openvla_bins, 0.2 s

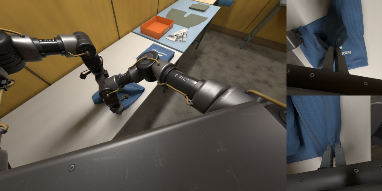R -175 118 712, 0 50 87, 79 53 -30, 7. L -255 -74 652, 0 50 86, -30 -82 48, 7. Base. Head -15 60. Camera 1492, 0 -50 -87

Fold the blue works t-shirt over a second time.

128 128 128 128 128 128 17 128 128 128 128 128 128 17 128 128 128 128 128
